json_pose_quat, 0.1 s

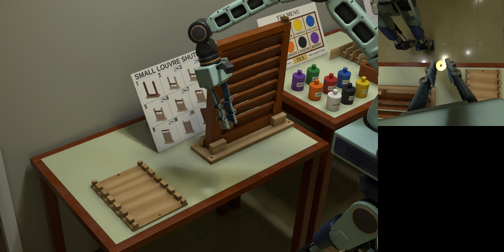R 343 360 283, -40 -8 -91, -25 97 3, 27. Base. Camera -685 1302 1169, 66 -51 -55, -61 -80 1
{"arm": {"position": [0.343, 0.360, 0.283], "rotation": [0.209, 0.125, -0.970, 0.013], "gripper": 0.027}, "base": [0.000, 0.000, 0.000]}

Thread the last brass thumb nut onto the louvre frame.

{"arm": {"position": [0.350, 0.356, 0.314], "rotation": [0.205, 0.244, -0.947, 0.039], "gripper": 0.021}}
